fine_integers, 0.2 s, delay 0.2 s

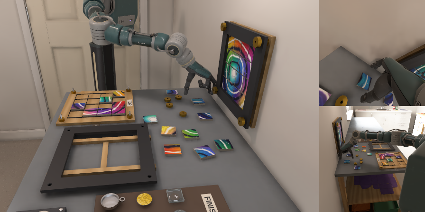R 716 -193 52, 1 1 -100, 72 69 1, 89, tips 15 -6 124, 23 96 127, 6 100 125, -10 40 66, -21 39 59. Base. Camera 1139 -1023 452, -53 71 -46, 79 61 2
71640,-19304,5231,12363,28858,157,8905,1531,-612,12411,2348,9587,12723,642,9998,12515,-1032,3999,6580,-2123,3929,5925,0,0,0

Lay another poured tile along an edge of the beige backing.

71664,-19310,1331,11990,29034,167,6465,1524,839,12446,2348,8567,12523,639,8755,12514,-1042,3999,6594,-2087,3932,5927,-7,5,-1
